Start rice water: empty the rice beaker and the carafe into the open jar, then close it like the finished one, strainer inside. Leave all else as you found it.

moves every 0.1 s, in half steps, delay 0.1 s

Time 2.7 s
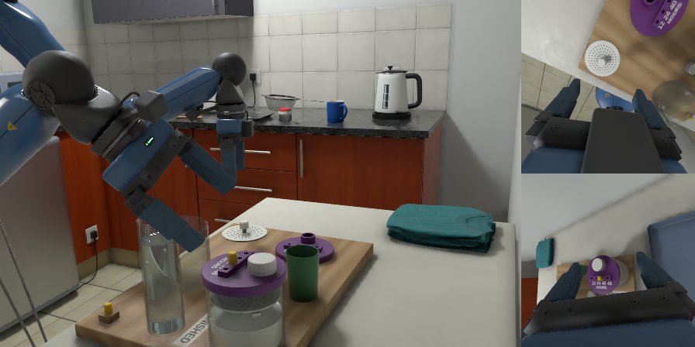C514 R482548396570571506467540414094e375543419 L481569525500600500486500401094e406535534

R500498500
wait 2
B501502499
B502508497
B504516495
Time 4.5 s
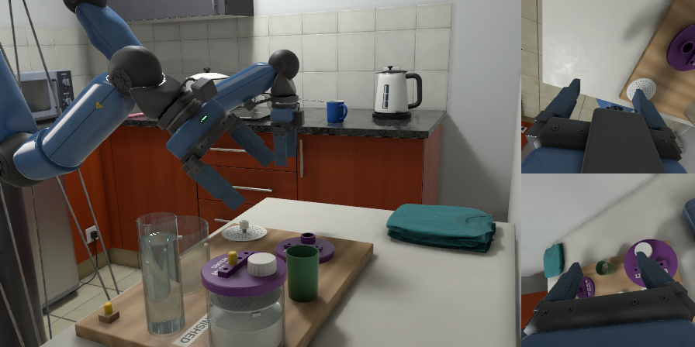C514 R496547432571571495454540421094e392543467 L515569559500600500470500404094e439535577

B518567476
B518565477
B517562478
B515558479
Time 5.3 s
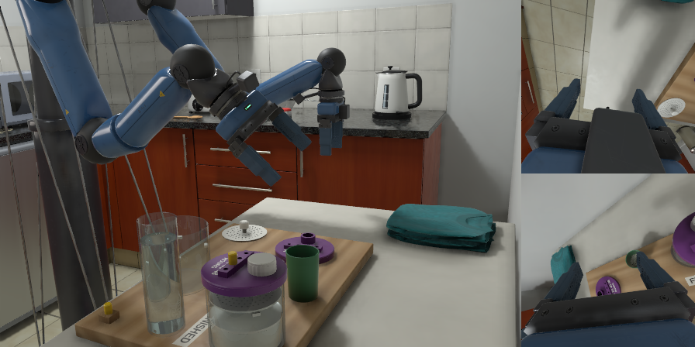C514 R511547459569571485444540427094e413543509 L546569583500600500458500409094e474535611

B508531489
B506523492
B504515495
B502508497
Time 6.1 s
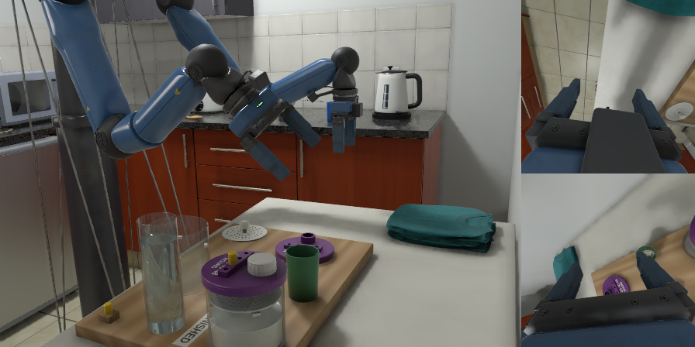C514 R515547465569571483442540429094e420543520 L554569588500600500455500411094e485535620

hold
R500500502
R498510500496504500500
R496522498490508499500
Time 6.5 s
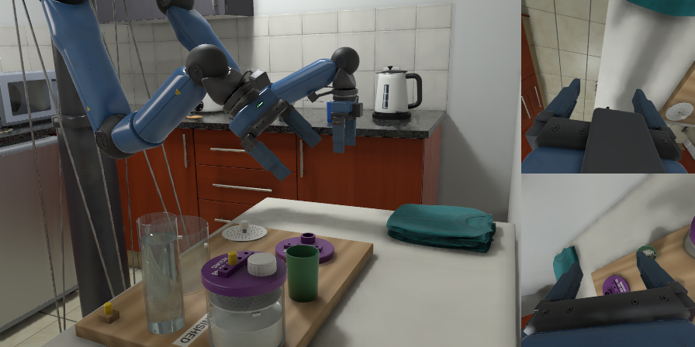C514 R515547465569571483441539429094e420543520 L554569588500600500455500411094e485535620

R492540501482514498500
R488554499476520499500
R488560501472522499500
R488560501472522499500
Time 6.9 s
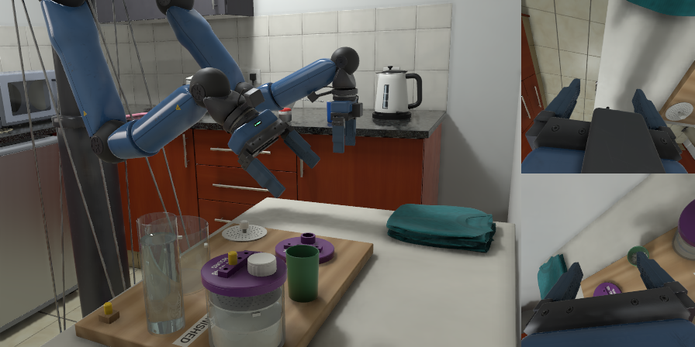C514 R513557465566566464433529432094e415547527 L554569588500600500455500411094e485535620

R488558501472522499500
R486558500472522499500
R486558500472522499500
R486558502472522499500
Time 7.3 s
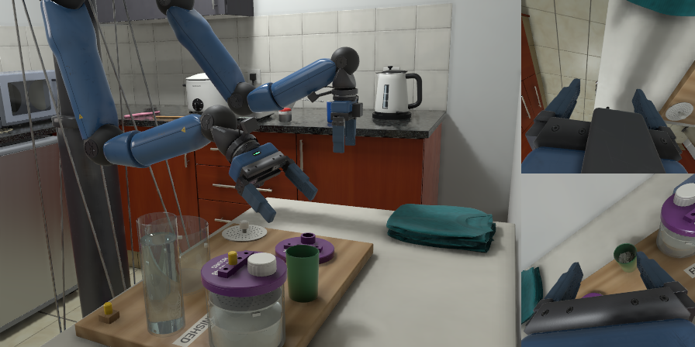C514 R511570465558556441422516439094e407550536 L554569588500600500455500411094e485535620

R486558504470522500500
R488556501472522499500
R493556491474520499500
R500550480478516499500
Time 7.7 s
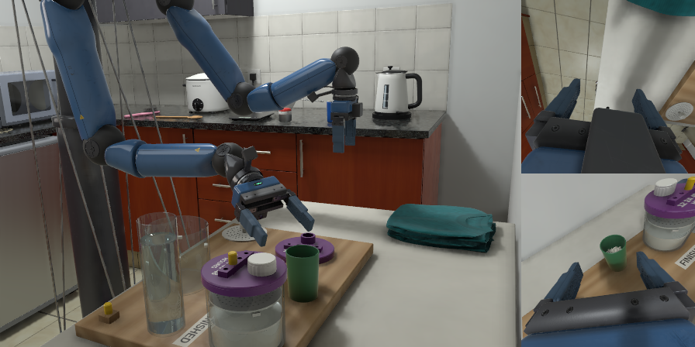C514 R508583466547541422413504450094e406551540 L554569588500600500455500411094e485535620

R505534477486510500500
R508516479
R505504487
hold
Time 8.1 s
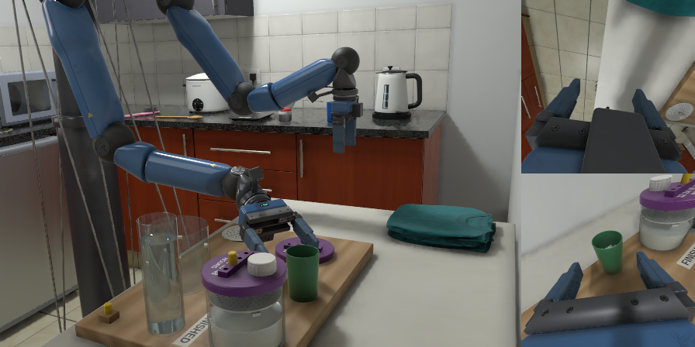C514 R509590461542534416411500455094e412549538 L554569588500600500455500411094e485535620

hold
hold
hold
hold
R500498498
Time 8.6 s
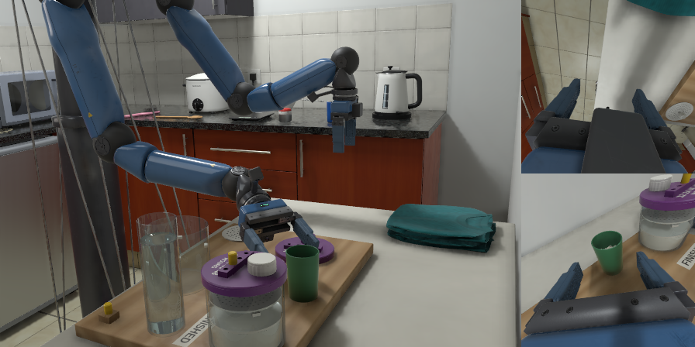C514 R509590461542534416411500455094e412549537 L554569588500600500455500411094e485535620

hold
hold
hold
R501502492
R506504481
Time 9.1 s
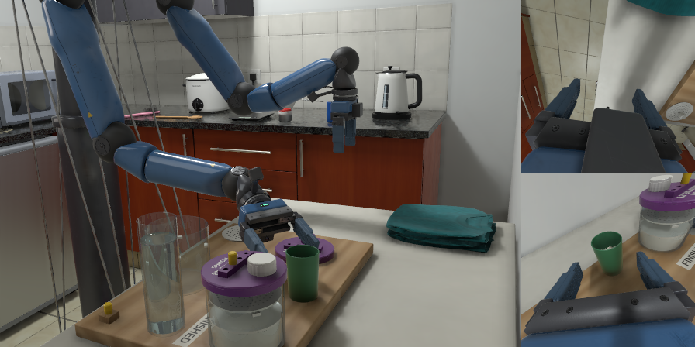C514 R509590461542534416411500455094e412549537 L554569588500600500455500411094e485535620

R512508468
R517512458
R521516453
R521516457500500500488
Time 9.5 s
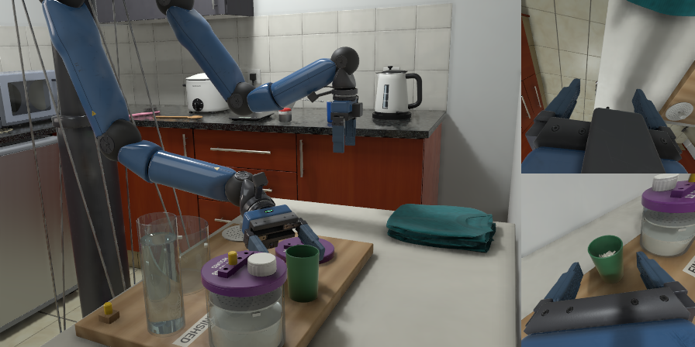C514 R512592454542534416411500455094e417547534 L554569588500600500455500411094e485535620

R516512468
R510508481
R503504492
hold
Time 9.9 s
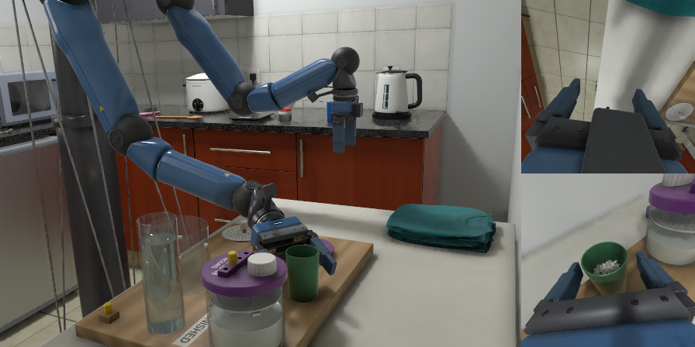C514 R515595447542534416411500455094e424544529 L554569588500600500455500411094e485535620

hold
R500500500500500500475
R500500500
hold
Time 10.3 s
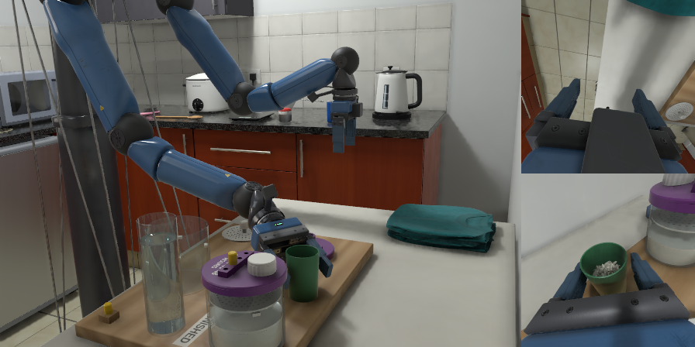C514 R515595447542534416411500455075e425543528 L554569588500600500455500411094e485535620

hold
hold
hold
R500490500
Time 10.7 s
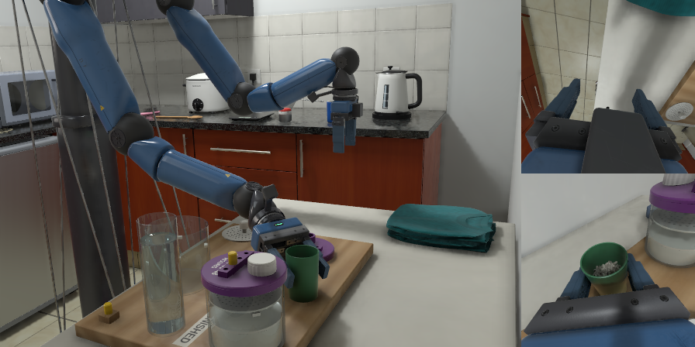C514 R515595447542534416411500455059e425544528 L554569588500600500455500411094e485535620

R498480500502502498500
R495464505501502494500
R489450509503504490500
R474450517506508481500
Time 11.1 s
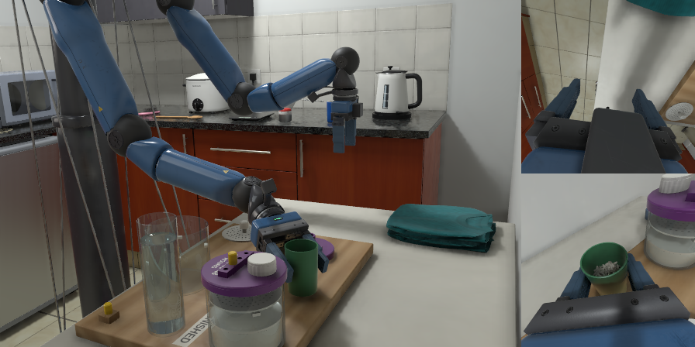C514 R515591447542534416410502456060e422545530 L554569588500600500455500411094e485535620

R459458527507510473500
R452466532509512471500
R452470534508512469500
R452472534508512469500
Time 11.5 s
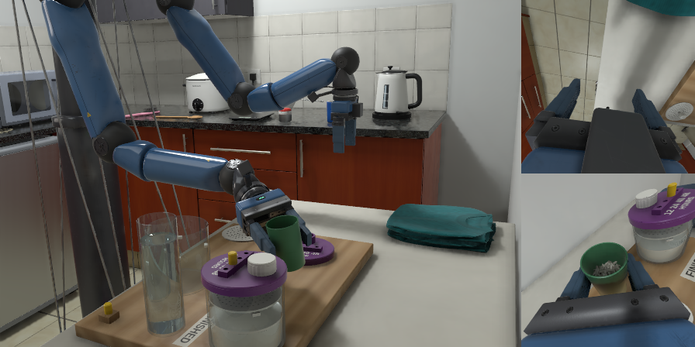C514 R507581452542531415409520463060e411549536 L554569588500600500455500411094e485535620

R452474532509512471500
R451474530509512471500
R452474532508512469500
R452472534508512469500
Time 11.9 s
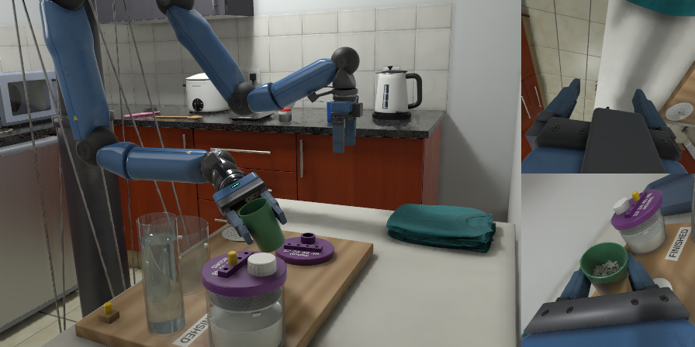C514 R497576459541528413414543473060e399552542 L554569588500600500455500411094e485535620

R453472532509512471500
R455476530509512473500
R459478527509510475500
R470484520506508481500
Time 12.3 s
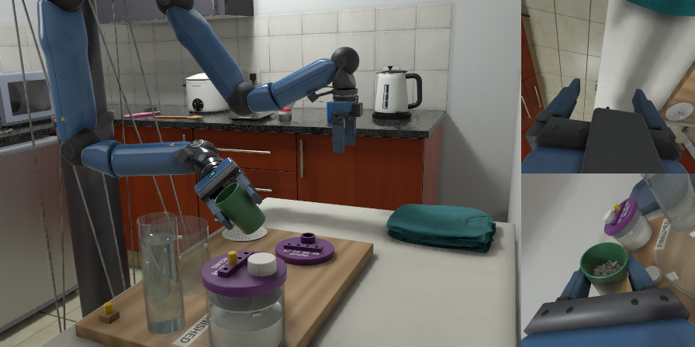C514 R486570467539525411424563484060e388553546 L554569588500600500455500411094e485535620

R481490512503506488500
R491494505
hold
hold
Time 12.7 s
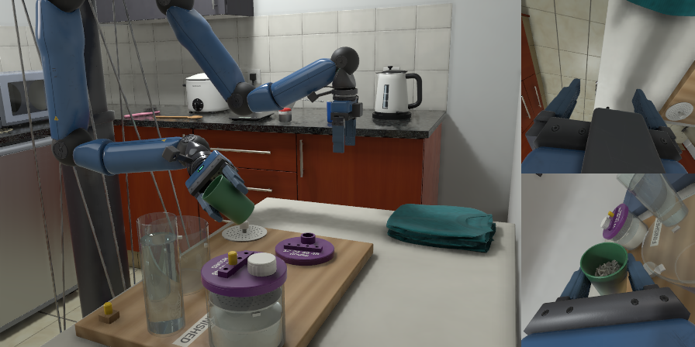C514 R481568470538524410430571490060e384552548 L554569588500600500455500411094e485535620

hold
hold
hold
hold
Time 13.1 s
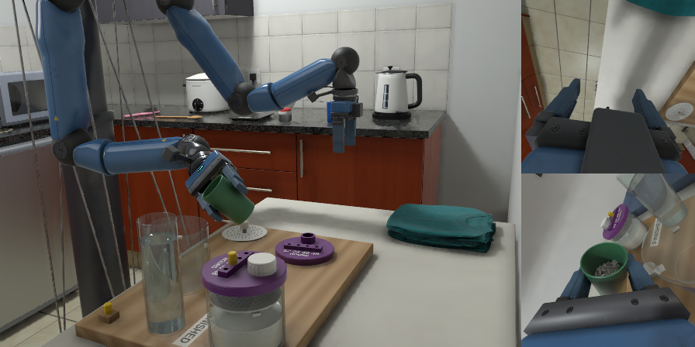C514 R482568470538524410430571490060e384552548 L554569588500600500455500411094e485535620

R498498500501500492500
R496494500504500481500
R492492499505500473500
R490490499504500467500
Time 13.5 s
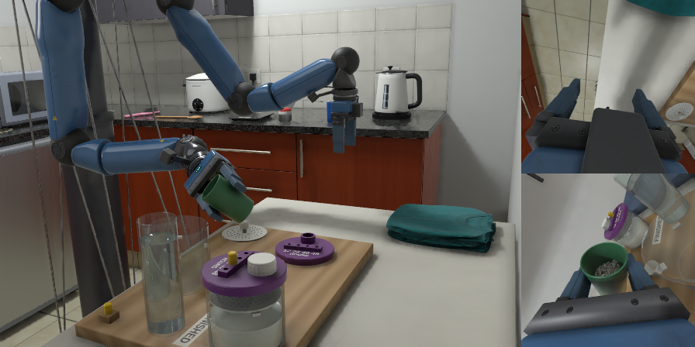C514 R481567470540522411437577491060e383552548 L554569588500600500455500411094e485535620

R488490499504500465500
R488488499506500463500
R488490499506500463500
R488492499506500465500
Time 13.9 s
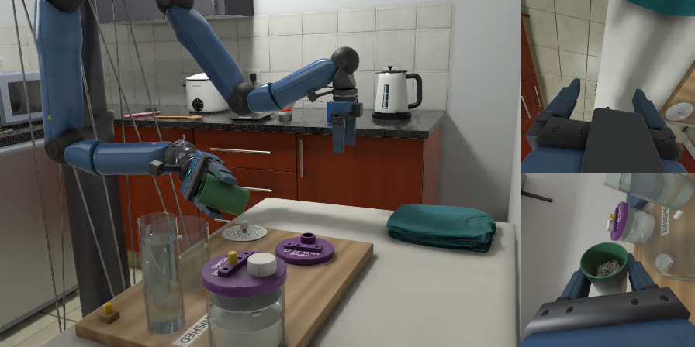C514 R478565469544514411460591494060e379552550 L554569588500600500455500411094e485535620

R490492499504500465500
R490490497504500465500
R488490497506500465500
R488490499506500467500
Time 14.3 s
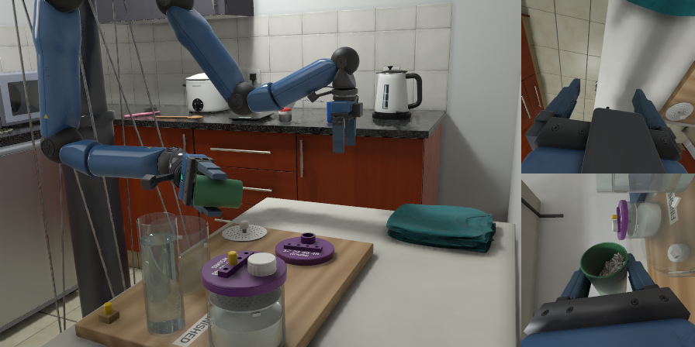C514 R476563469547505412485599498060e376551552 L554569588500600500455500411094e485535620

R490492499505500471500
R492492499503500475500
R492492499503500477500
R492492499503500477500
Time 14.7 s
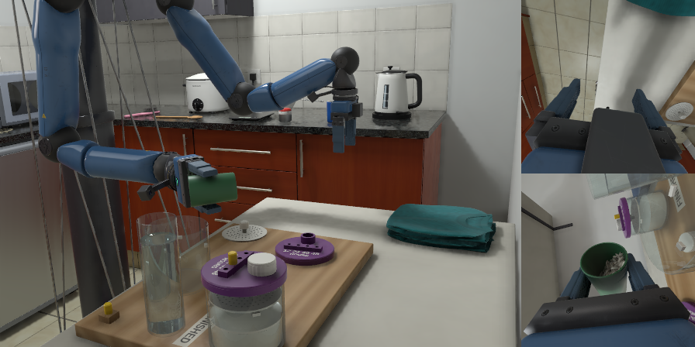C514 R474561469548498412506600501060e374551553 L554569588500600500455500411094e485535620

R492490499501500478500
R492490499501500478500
R492492499503500477500
R492492499504500479500
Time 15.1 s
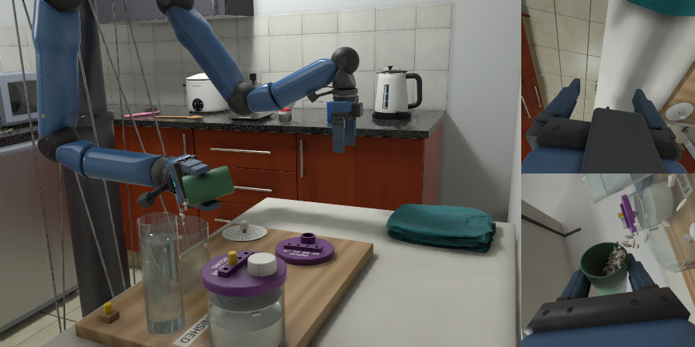C514 R472560468547491412523597503060e373551553 L554569588500600500455500411094e485535620

R492492499504500479500
R492494499503500477500
R492494499503500477500
R490494499503500477500
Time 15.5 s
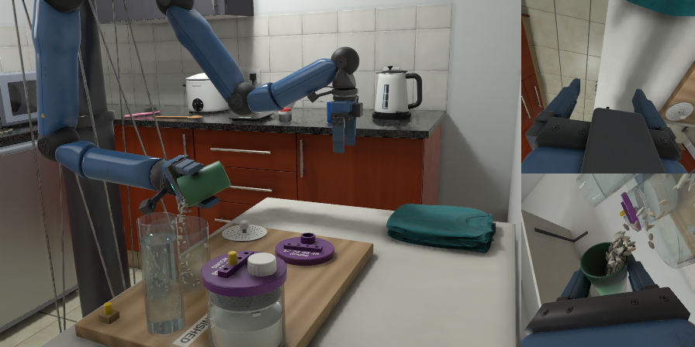C514 R471559468545487412537593505060e373551553 L554569588500600500455500411094e485535620

R490494499503500477500
R490496499503500477500
R490496499504500479500
R490496499504500479500
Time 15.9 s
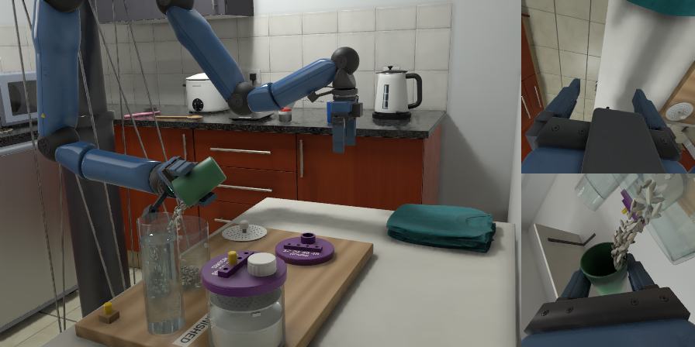C514 R469557468542481411554584508059e373551554 L554569588500600500455500411094e485535620

R490498497502500482500
R494498499502500484500
hold
R498498500
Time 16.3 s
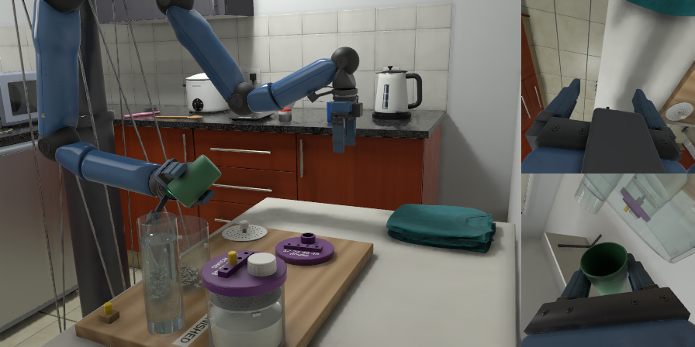C514 R467557468540478411565576510059e373551553 L554569588500600500455500411094e485535620

R498498500500500500500
hold
R500500500
hold
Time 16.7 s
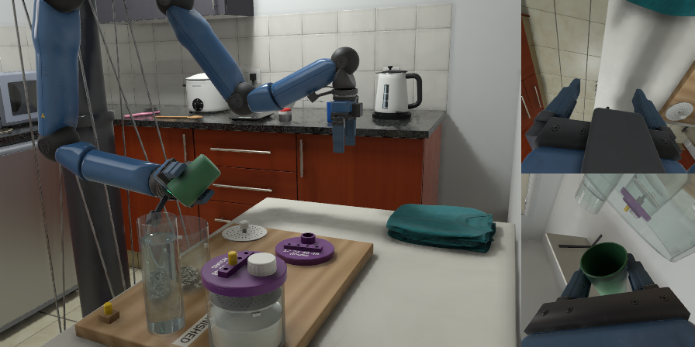C514 R467557468540478411565576510059e373551554 L554569588500600500455500411094e485535620

hold
hold
R504498500499500508500
R508498501496500519500
R514498502494500533500
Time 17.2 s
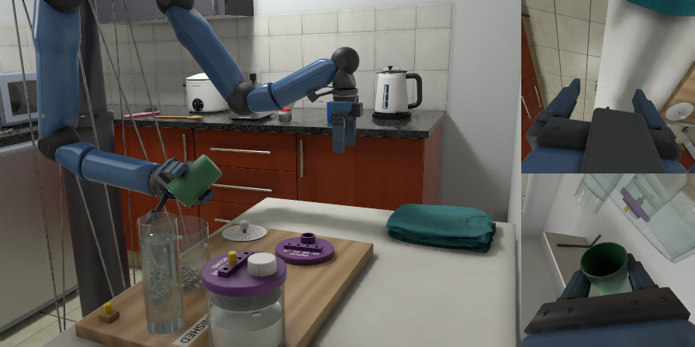C514 R467557468541479411561578509059e373551554 L554569588500600500455500411094e485535620

R521498504494500547500
R523500505492500553500
R521504506493500555500
R521508504491500558500
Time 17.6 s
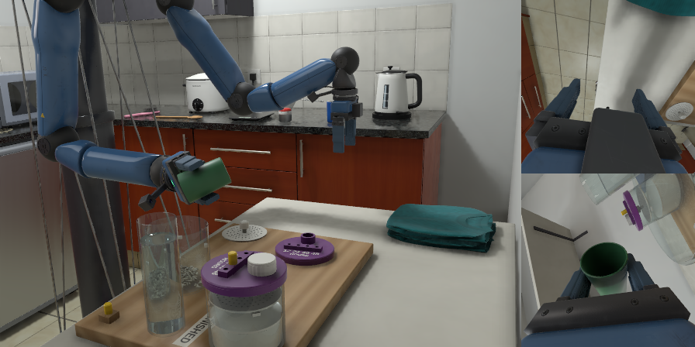C514 R472557468546490412530595505059e373551554 L554569588500600500455500411094e485535620

R521510504491500558500
R518510502491500558500
R518512502491500558500
R521514504491500556500
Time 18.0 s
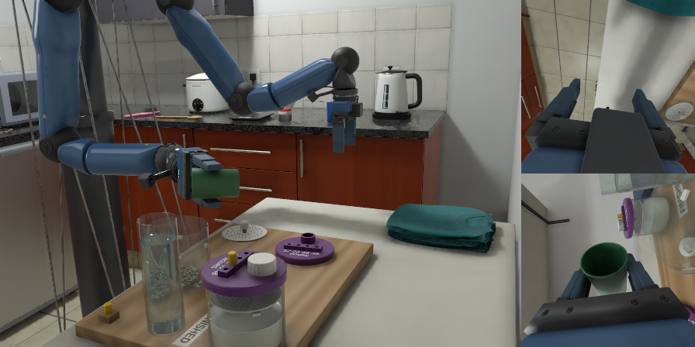C514 R476559469547504412488599498059e374551552 L554569588500600500455500411094e485535620

R527516503490500554500
R541528491490496550500
R556538479489492546500
R561542468485488546500
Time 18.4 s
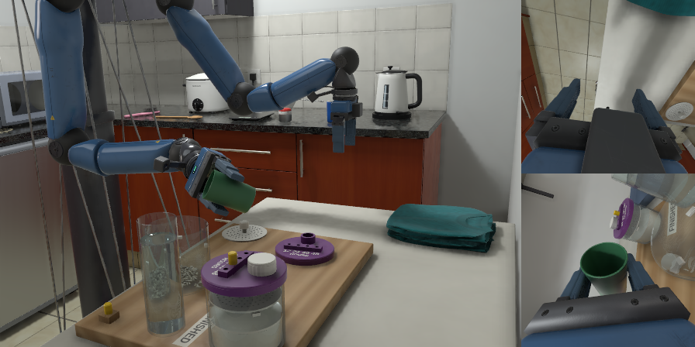C514 R484565468545516412451587490059e381552549 L554569588500600500455500411094e485535620

R558540465484486550500
R556540461484486552500
R556540461484486552500
R554540463484486552500
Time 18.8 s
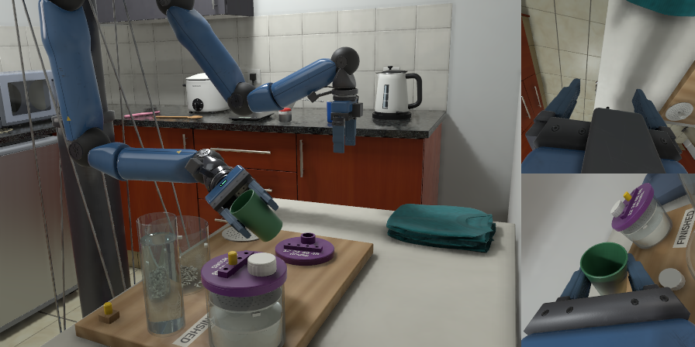C514 R497574460546523414424560475059e395552543 L554569588500600500455500411094e485535620

R554540463484486552500
R556540461484486552500
R554538463484486552500
R543536469487488544500
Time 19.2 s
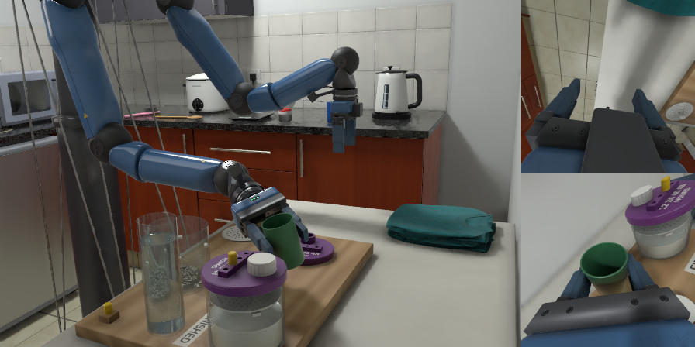C514 R509583451544530416411523461059e410549536 L554569588500600500455500411094e485535620

R531536476490492531500
R519534488494496519500
R510532497499498510500
R502528500
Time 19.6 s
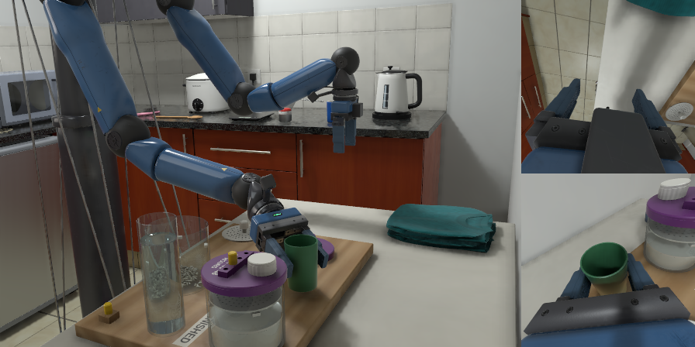C514 R515591447542534416410501456059e422545530 L554569588500600500455500411094e485535620

R500522500500500500527
R498514500
hold
hold
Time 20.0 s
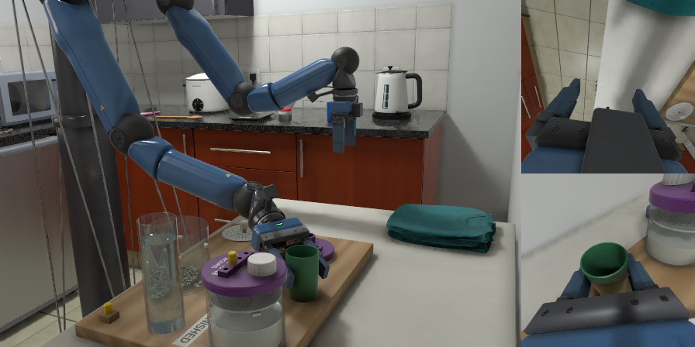C514 R515595447542534416410500456059e425543528 L554569588500600500455500411094e485535620

hold
hold
hold
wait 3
R495494511
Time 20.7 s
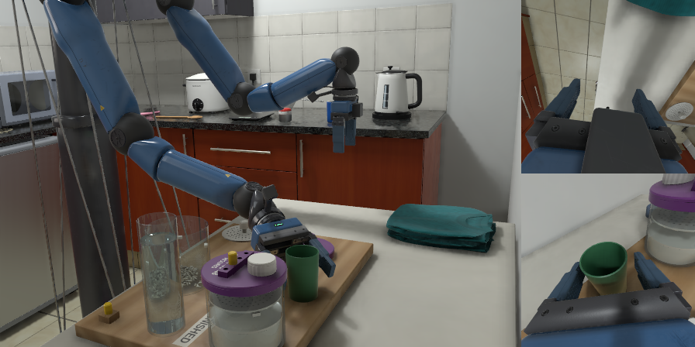C514 R515595447542534416410500456086e425543528 L554569588500600500455500411094e485535620

R489490522500500500508
R479482541500502500500
R469472558500504500500
R461456559502508500500
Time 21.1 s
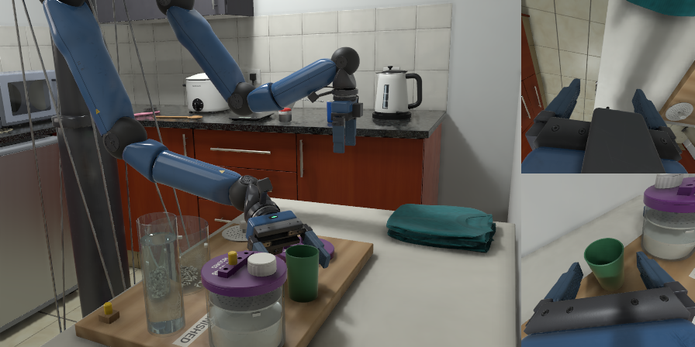C514 R513593451541535416410500456094e420546532 L554569588500600500455500411094e485535620

R457438547504510502500
R458420521504512502500
R457412497504512502500
R445420482504514502500
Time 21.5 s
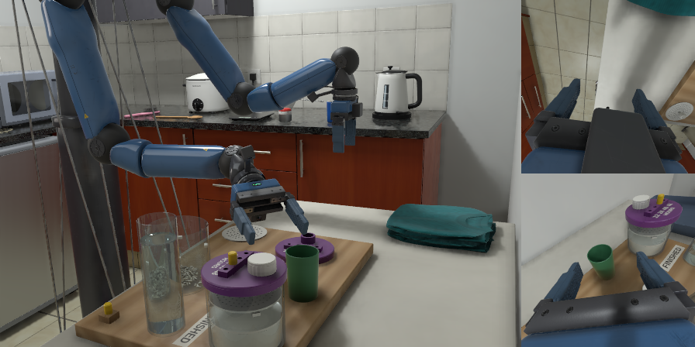C514 R503578461534537414407500463094e409550539 L554569588500600500455500411094e485535620

R426438475504514502500
R412462470504514502500
R404484469504514502500
R400496470504512502500
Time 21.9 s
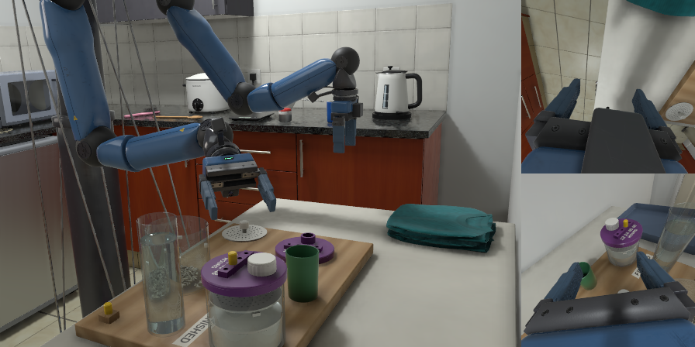C514 R486566456525541412404500473094e401552541 L554569588500600500455500411094e485535620

R399498468502512502500
R399500468502512502500
R404502469504512500500
R423506465502510500500
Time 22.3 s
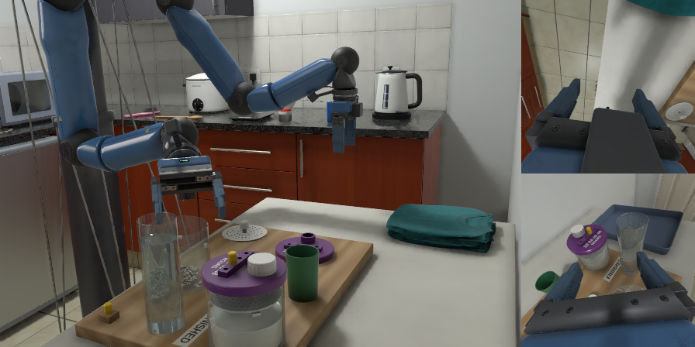C514 R464566449517544412402500481094e390553545 L554569588500600500455500411094e485535620

R447510462502508502500
R472514467
R493512475
R502506486
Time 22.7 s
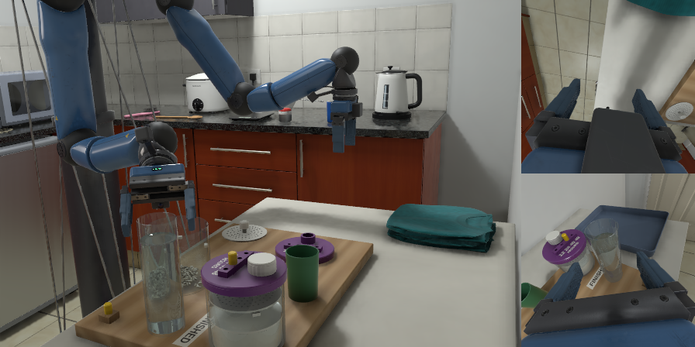C514 R454569442513546412401500485094e388553547 L554569588500600500455500411094e485535620

hold
hold
hold
hold
